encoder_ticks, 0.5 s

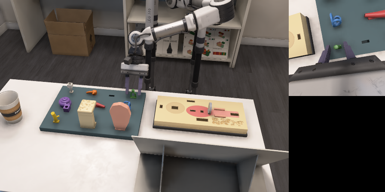R joints -37 103 103 119 119 70 -91, 758 -150 50, 54 0 -84, 0 -100 0, 41. Torso joints 518. Base. Camera 1654 15 813, -75 -10 -65, -13 99 0
1629,3217,3215,3402,3400,2848,1012,41,518,0,0,2048

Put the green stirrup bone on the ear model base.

1630,3210,3222,3400,3410,2845,1008,1,518,0,0,2048
